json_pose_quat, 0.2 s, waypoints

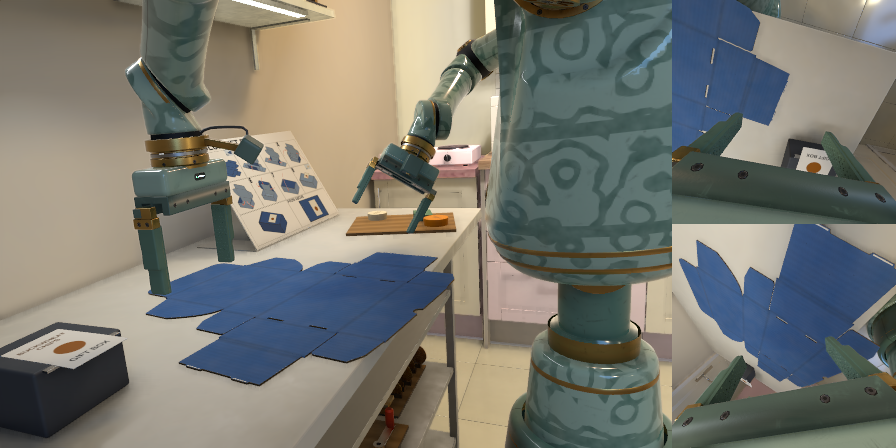R 358 -117 976, 35 51 -78, -76 -33 -56, 110. L 437 347 1007, 0 0 -100, 0 100 0, 110. Base. Camera 33 823 1173, 41 -89 -21, -91 -40 -8
{"right": {"position": [0.358, -0.117, 0.976], "rotation": [0.327, -0.814, 0.479, -0.024], "gripper": 0.110}, "left": {"position": [0.437, 0.347, 1.007], "rotation": [0.000, 0.001, -1.000, 0.001], "gripper": 0.110}, "base": [0.000, 0.000, 0.000]}

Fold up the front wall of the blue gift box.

{"right": {"position": [0.328, -0.145, 0.957], "rotation": [0.248, -0.774, 0.582, 0.009]}}
